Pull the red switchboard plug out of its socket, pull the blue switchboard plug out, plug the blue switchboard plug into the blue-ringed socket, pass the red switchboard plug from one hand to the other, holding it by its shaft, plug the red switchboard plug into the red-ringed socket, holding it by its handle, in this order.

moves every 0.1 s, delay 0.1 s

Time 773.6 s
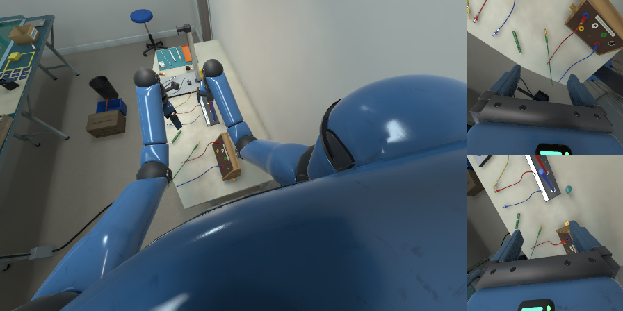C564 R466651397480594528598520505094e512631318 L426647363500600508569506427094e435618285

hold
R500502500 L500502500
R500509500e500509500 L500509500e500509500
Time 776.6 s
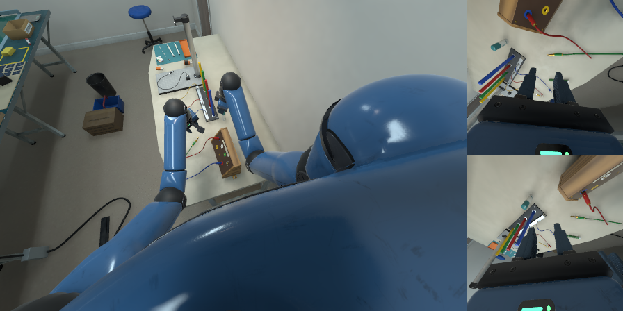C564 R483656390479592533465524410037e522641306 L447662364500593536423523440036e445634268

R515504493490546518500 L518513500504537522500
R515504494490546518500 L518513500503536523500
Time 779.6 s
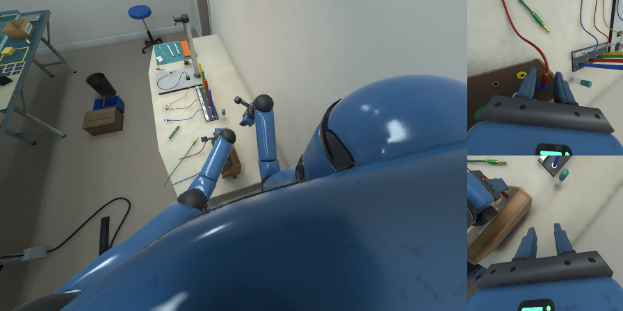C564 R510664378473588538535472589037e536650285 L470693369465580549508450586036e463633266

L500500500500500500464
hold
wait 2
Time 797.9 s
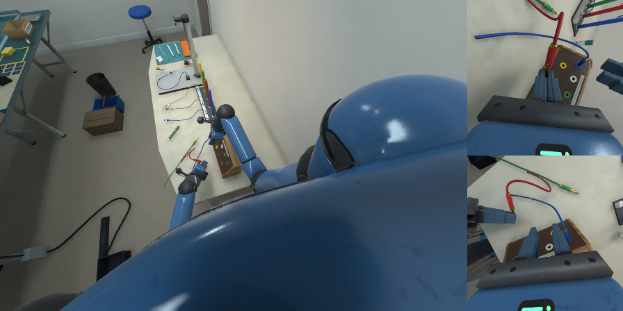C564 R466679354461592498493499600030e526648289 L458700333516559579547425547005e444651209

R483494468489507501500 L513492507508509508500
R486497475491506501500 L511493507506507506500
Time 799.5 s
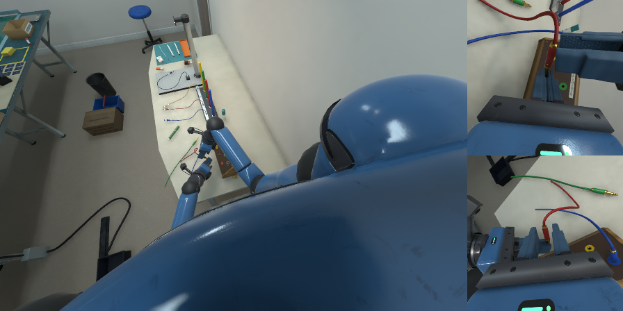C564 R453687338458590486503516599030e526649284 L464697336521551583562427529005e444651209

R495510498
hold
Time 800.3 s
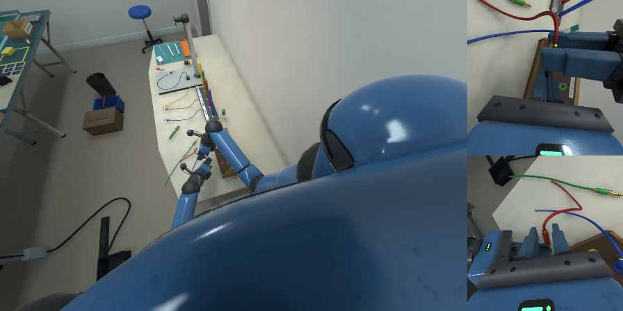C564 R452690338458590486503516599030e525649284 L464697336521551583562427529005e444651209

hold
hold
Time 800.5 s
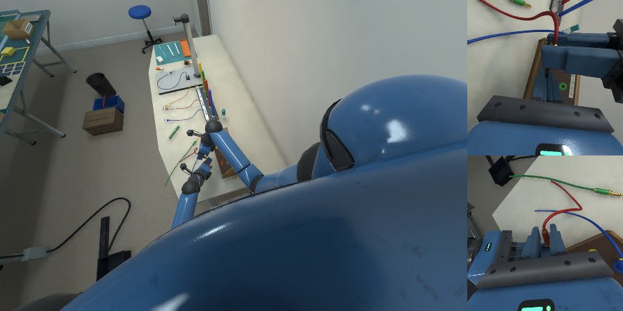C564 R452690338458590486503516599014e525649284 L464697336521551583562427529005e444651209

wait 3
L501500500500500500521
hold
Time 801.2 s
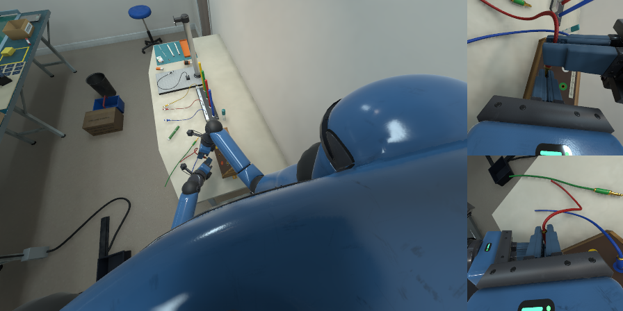C564 R452690338458590486503516599011e525649284 L464697336521551583562427529005e444651209

hold
hold
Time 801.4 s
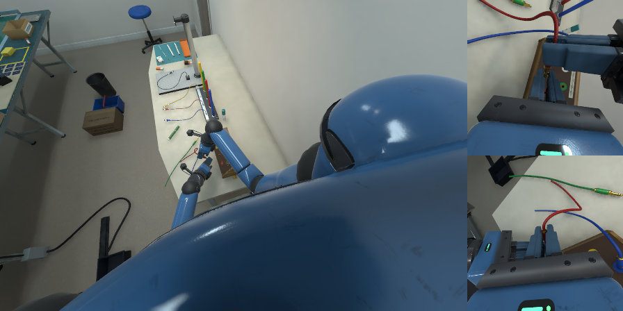C564 R452690338458590486503516599011e525649284 L464697336521551583562427529018e444651209

hold
hold
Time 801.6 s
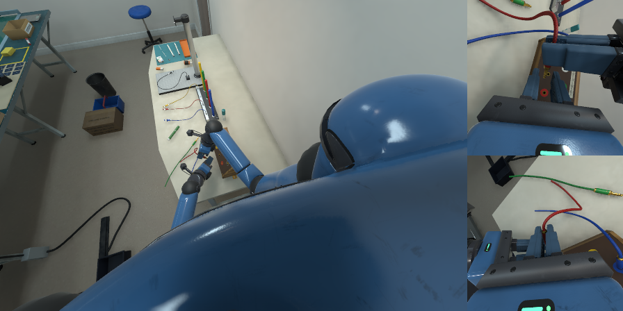C564 R451690338458590486503516599011e525649284 L464697336521551583562427529026e444651209

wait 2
L501496488
L501492475
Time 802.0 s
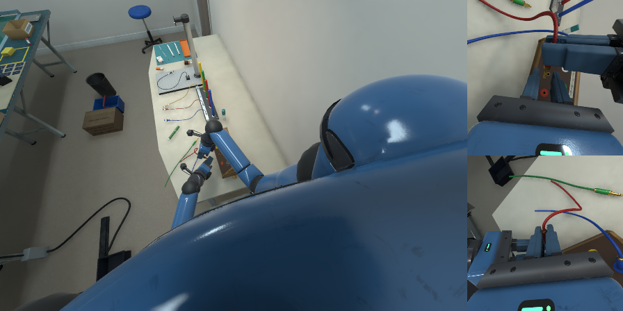C564 R451690338458590486503516599011e525649284 L464696336521551583562427529026e444651209

L494488470497500500500
R501500498501500500500 L485486470494499501500
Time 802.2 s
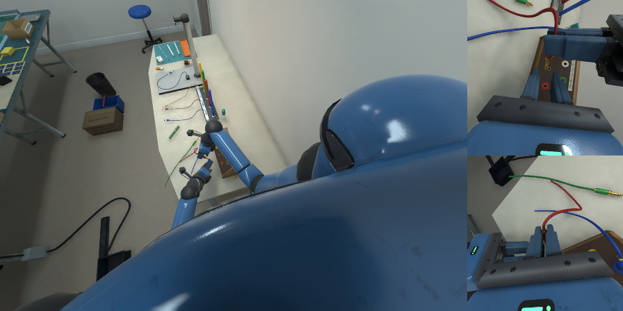C564 R451690338458590486503516599011e525649283 L464694329521552583562428530026e443651203

R504502496504498499500 L475484471490499502500
R509505494508495499500 L469483472488499502500
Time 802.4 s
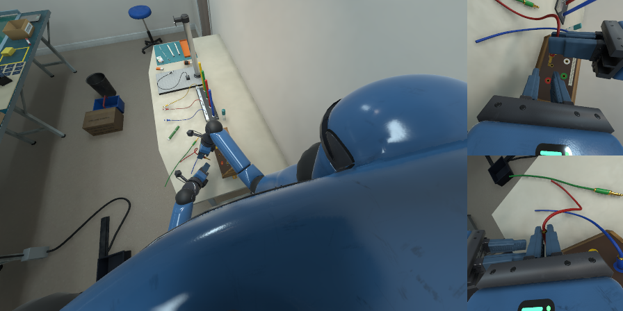C564 R452690338458590487502515599011e526649284 L460691323520557580563430535026e443650198

R513508491511492498500 L473486478490498502500
R515509489513490498500 L480490484492498501500
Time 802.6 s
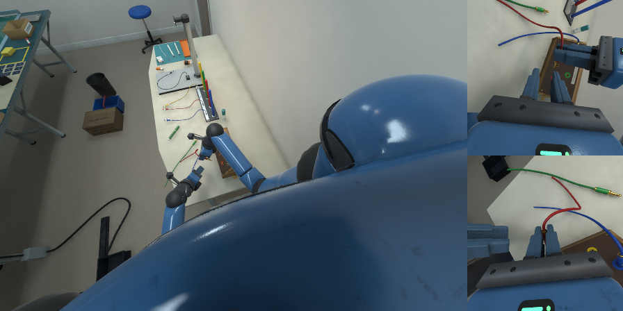C564 R454692336459591492498508600011e528650281 L453687317518564575563434541026e445649193

R516509488514490498500 L489495491
R515508488513491498500 L497498498
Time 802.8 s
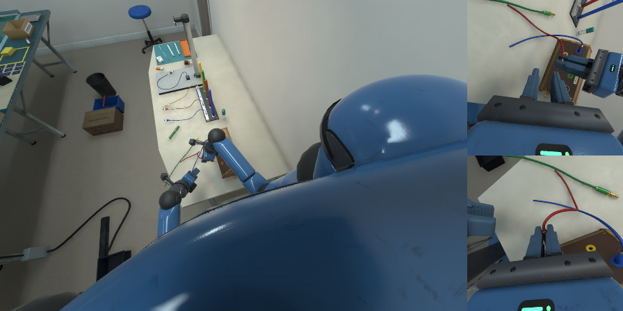C564 R458694333461592498490497599011e531651276 L449685314517568571563437545026e446649192

R512507492510493499500
R510506496507495499500
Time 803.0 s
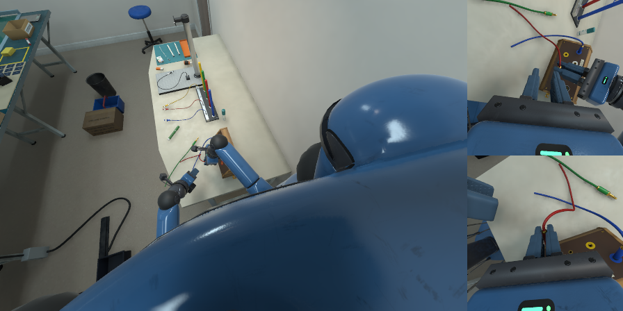C564 R461695331463593505483488598011e535651271 L449685314517568571563437545026e446649192

R510507500
R510508502501500500500
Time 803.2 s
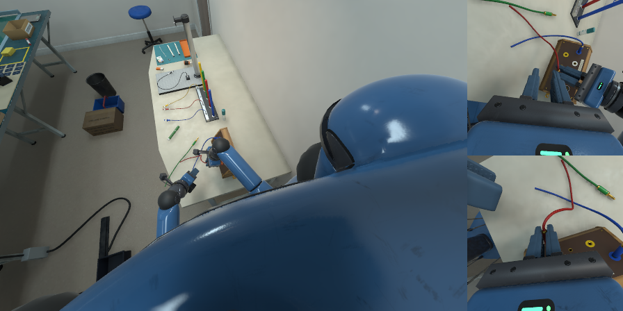C564 R463697330463593507480484597011e538652268 L449685314517568571563437545026e446649192

R507505502 L500500500
hold
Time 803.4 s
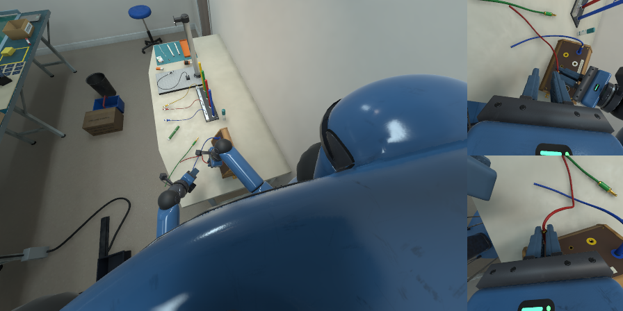C564 R465699331463592508480484597011e539652266 L449685314517568571563437545026e446649192

hold
hold
R500500500500500500504
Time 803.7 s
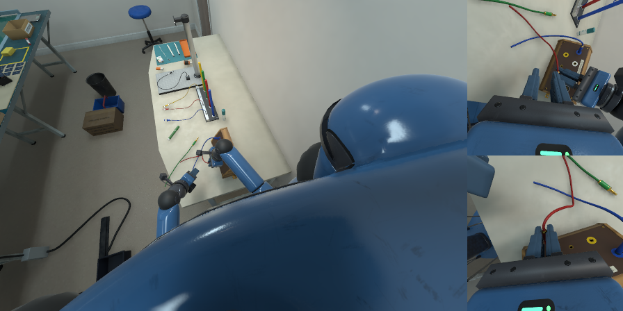C564 R465699331463592508480484597011e539652266 L449685314517568571563437545026e446649192

R501501500
R503502501
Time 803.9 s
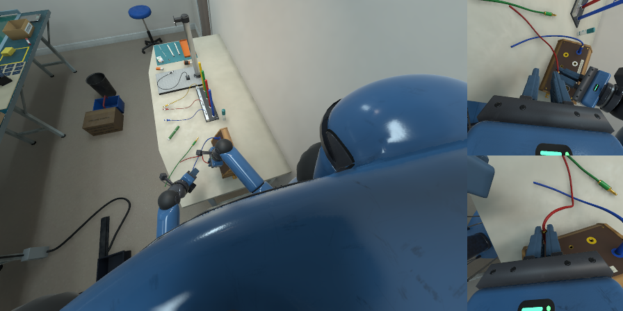C564 R465699331463592508480484597011e539652266 L449685314517568571563437545026e447649192

R505503501
R505503501
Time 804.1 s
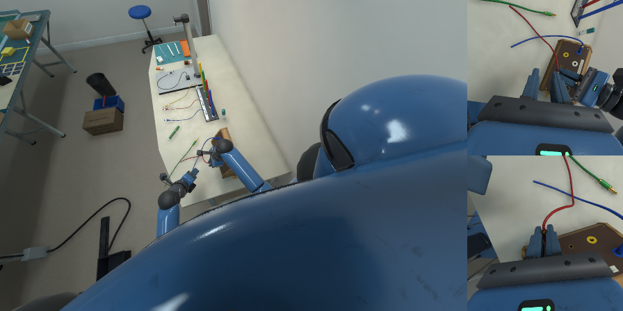C564 R466699331463592508480484597011e540652266 L449685314517568571563437545026e446649192

R504503501
R504503501
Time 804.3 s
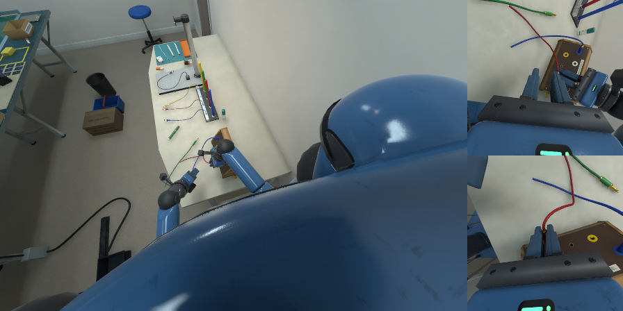C564 R467700331463592508480484597011e540652265 L449685314517568571563437545026e446649192

R504503501
R505503501
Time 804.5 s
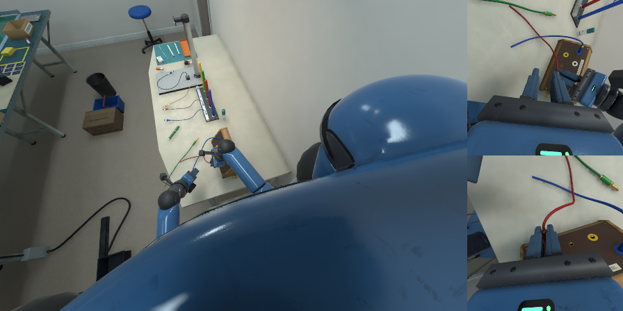C564 R468701332463592508480484597011e540652265 L449685314517568571563437545026e446649192

R505503501
R505503501
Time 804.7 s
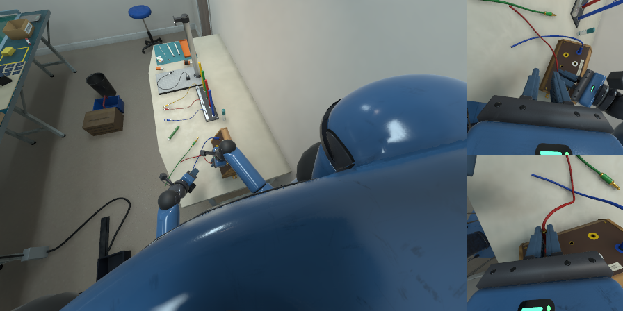C564 R469701332462592508480483597011e540652264 L449685314517568571563437545026e447649192

R505504502
R506505502
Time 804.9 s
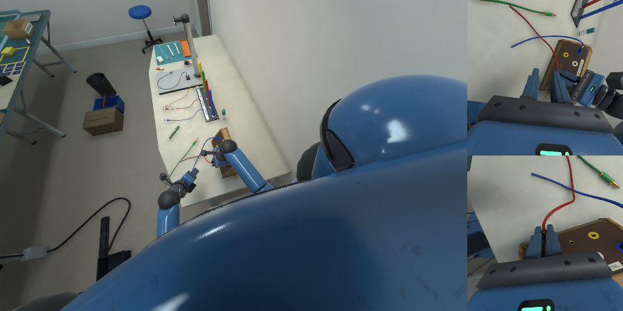C564 R470702332462592508480483597011e541652264 L449685314517568571563437545026e447649192

R507505502
R508506502
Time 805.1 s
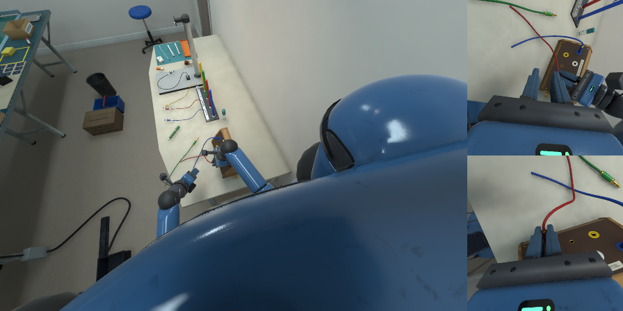C564 R471702333462592508480483597011e541652265 L449685314517568571563437545026e447649193

R507506502
R508507502
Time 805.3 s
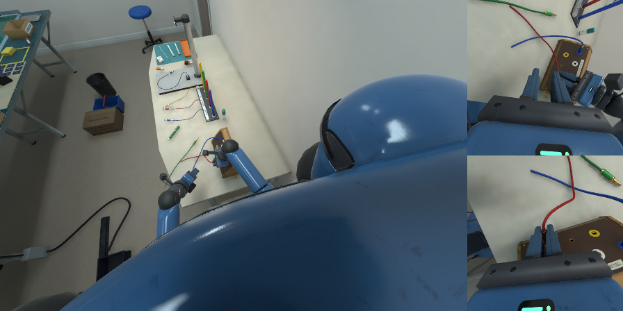C564 R471703333462592508480483597011e541652264 L449685314517568571563437545026e447649193

R509508503
R510508503 L501500501
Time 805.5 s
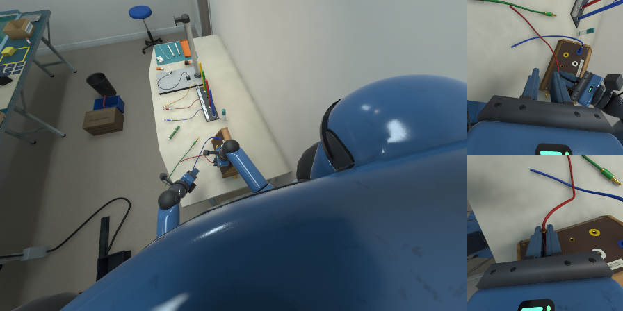C564 R472703334461592508480483597011e542652264 L449685314517568571563437545026e447649193

R509508503
R509508503500500498500
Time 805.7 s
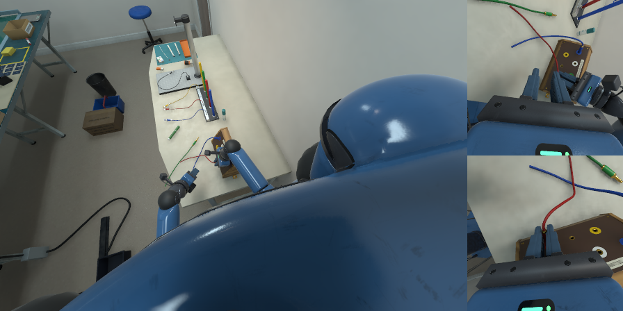C564 R473704334461592508480483597011e542652264 L449685314517568571563437545026e447649193

hold
R508507502
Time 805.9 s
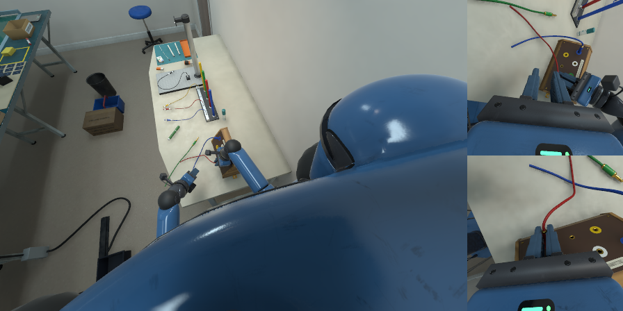C564 R474704334461592508480483597011e542652264 L449685314517568571563437545026e447649193

hold
hold
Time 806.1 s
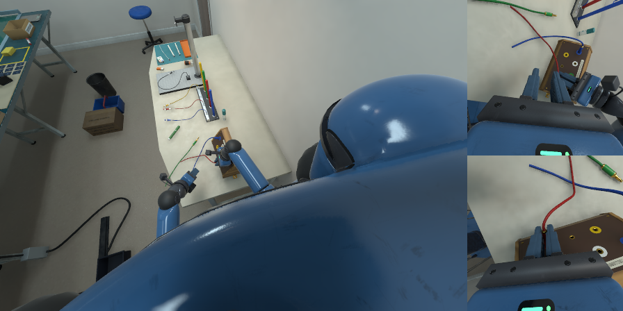C564 R474704334461592508480483597011e542652264 L449685314517568571563437545026e447649193

R502503501
R498500499
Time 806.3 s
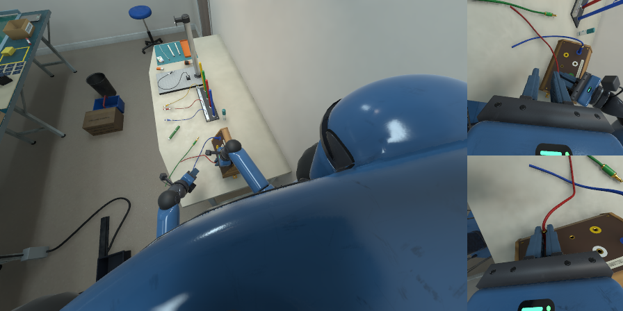C564 R474704334461592508480483597011e542652264 L449685314517568571563437545026e447649193

R498499499
R498499499
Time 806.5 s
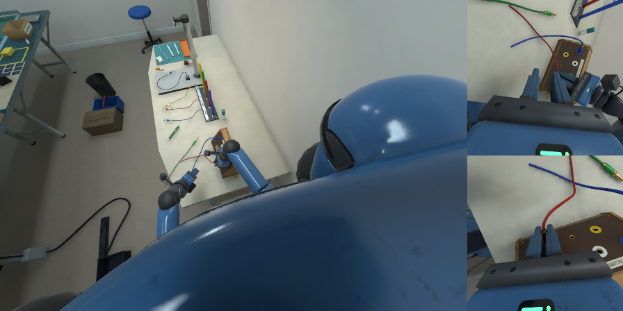C564 R473704333462592508480484597011e541651263 L449685313517568571563437545026e446649192

R498499499
hold
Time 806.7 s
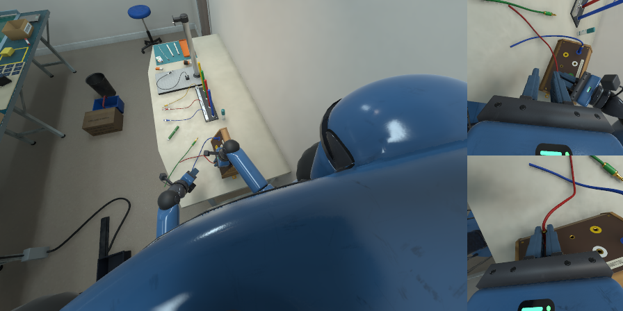C564 R472704333462592508480484597011e541651263 L448685313517568571563437546026e446649192

R499499499500500500500
hold
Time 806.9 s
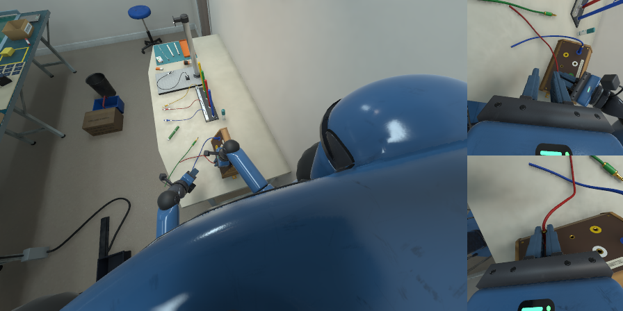C564 R473704333463592508480484597011e541652263 L448685313517568571563437546026e446649192

hold
R499499499 L501500500
R499499499500500500519
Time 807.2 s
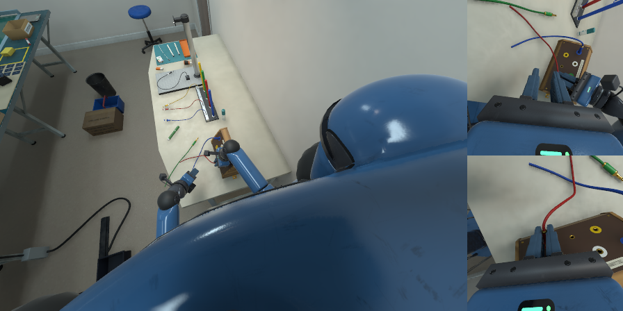C564 R473704333463592508480484597011e541651263 L448685313517568571563437546026e446649192

hold
hold
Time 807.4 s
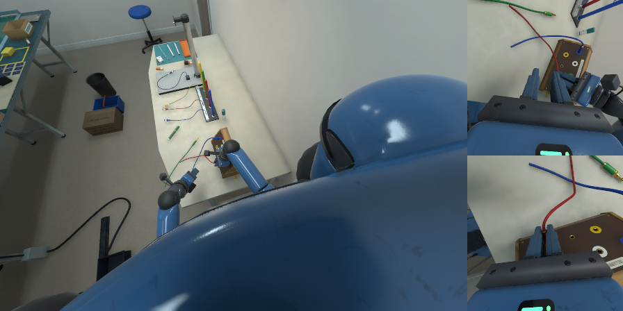C564 R473704333463592508480484597011e541651263 L449685313517568571563437545026e446649192

hold
hold
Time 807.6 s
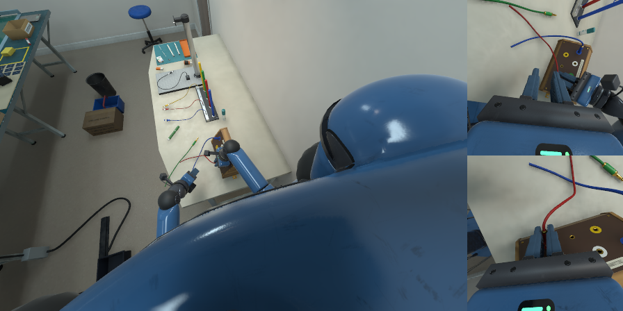C564 R473704333463592508480484597019e541651263 L449685313517568571563437545026e446649192

R500500500
L500500500
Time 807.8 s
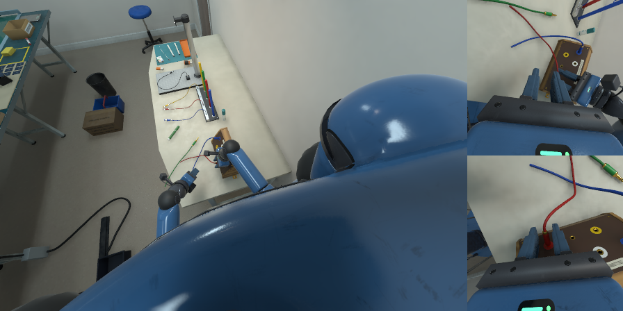C564 R473704333463592508480484597030e541651263 L449685314517568571563437545026e447649192

hold
hold
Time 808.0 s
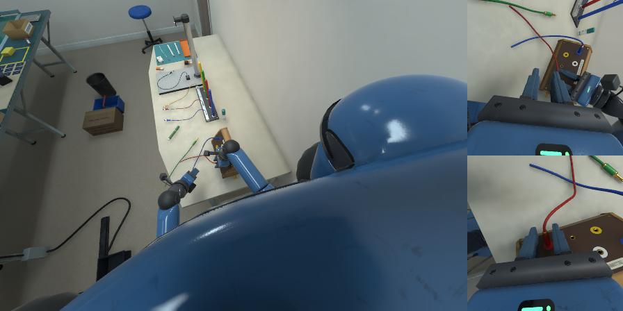C564 R473704333463592508480484597030e541651263 L449685314517568571563437545026e446649192

hold
R504488499
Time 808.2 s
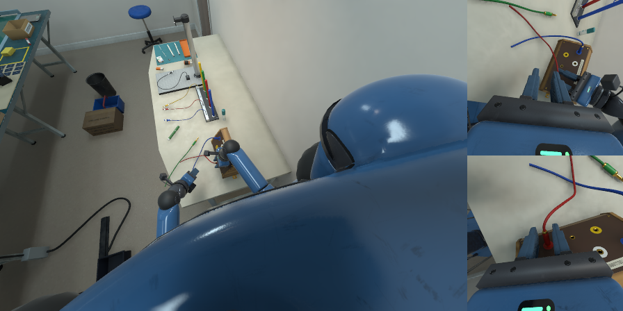C564 R473704333463592508480484597030e541651263 L449685313517568571563437545026e446649192

R507476498
R509469498503501500500
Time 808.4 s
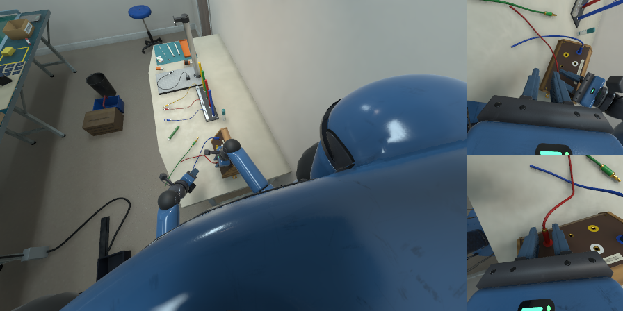C564 R474700333463592508480483597030e541651263 L449685313517568571563437545026e447649192

R509465500506502499500
R507462501509504499500
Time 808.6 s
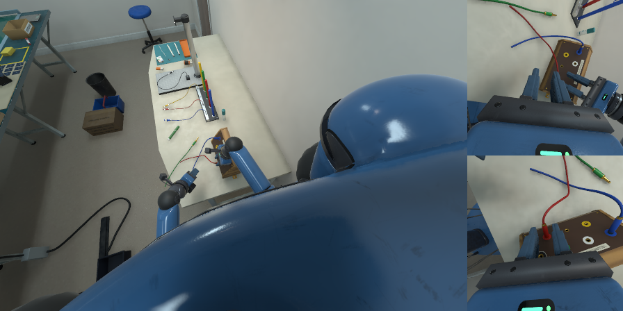C564 R476693332463592512481480596030e542651261 L449685313517568571563437545026e447649192

R505461502512505499500
R503468502511504499500
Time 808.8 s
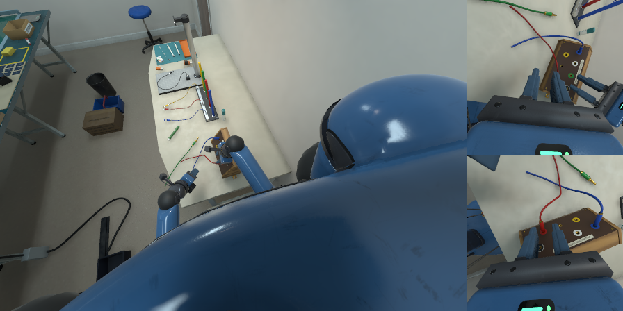C564 R478684333464591520484473595030e544651259 L449685313517568571563437545026e446649192

R502478502507503499500
R501489501504502499500
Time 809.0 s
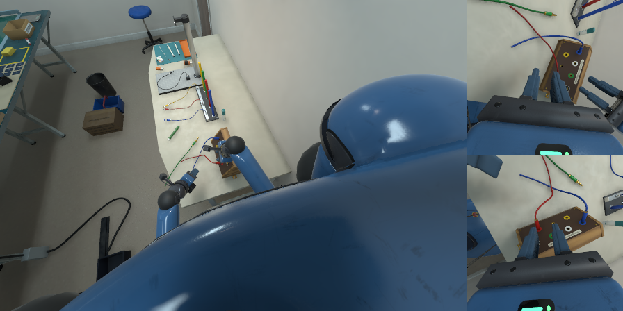C564 R478678333465590528486466593030e546651258 L449685313517568571563437545026e446649192

hold
hold
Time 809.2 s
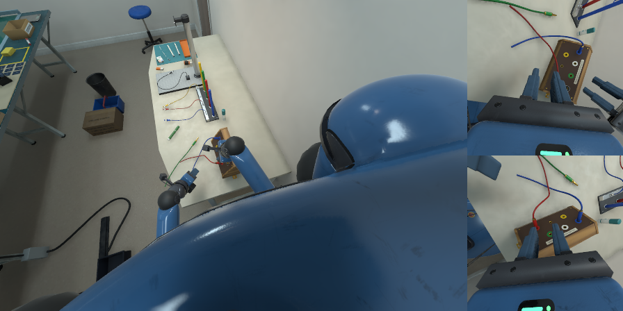C564 R478676334466589531487464592030e546651258 L449685313517568571563437545026e447649192

hold
R500499500
hold
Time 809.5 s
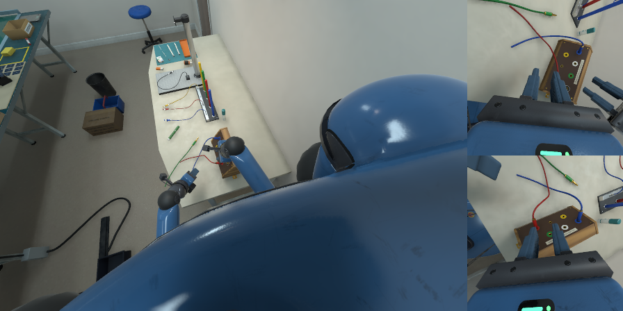C564 R478676333466589530487464592030e546651258 L449685313517568571563437545026e446649192

hold
hold
